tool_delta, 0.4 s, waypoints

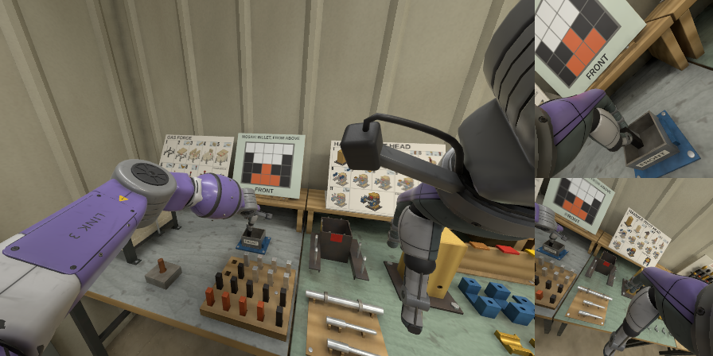R 163 177 162, 0 100 0, 49 0 87, 96, tips 15 -12 123, 21 106 124, 4 106 125, -13 107 122. L -66 439 623, -16 98 15, -18 12 -98, 2, tips 16 -35 124, 16 -59 125, 7 -45 62, -11 -43 56. Base. Camera 1280, 0 34 94, 100 0 0

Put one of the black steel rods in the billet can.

R500499500t500500500 L500500500498502500504t500503500i502497500m500500500r500500500 B500500500
